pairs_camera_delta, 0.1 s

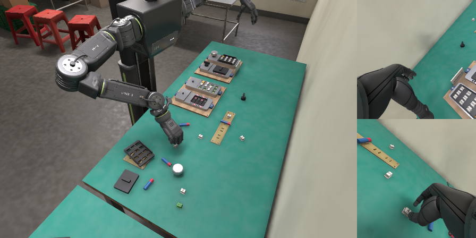R -12 91 918, 0 70 72, 76 47 -45, 8, tips 13 25 104, 13 54 105, 5 36 62, -8 34 55, -18 33 50. L 381 -560 1241, -1 70 72, -79 -45 43, 81, tips 13 10 103, 18 -89 104, 3 -90 105, -11 -90 102, -24 -88 86. Base. Camera 763, 0 -70 -72

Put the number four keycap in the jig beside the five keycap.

R: position x=+0 y=+5 z=+5 rotation rx=+0.1 ry=+0.3 rz=+0.3 grip=-1 thumb thumb_x=+0 thumb_y=+0 thumb_z=+0 index index_x=+0 index_y=+0 index_z=+0 middle middle_x=+0 middle_y=+0 middle_z=+0 ring ring_x=+0 ring_y=+0 ring_z=+0 little little_x=+0 little_y=+0 little_z=+0 | L: position x=+0 y=+0 z=+0 rotation rx=-0.1 ry=+0.0 rz=+0.0 | base forward=+0 left=+0 turn_left=+0.0
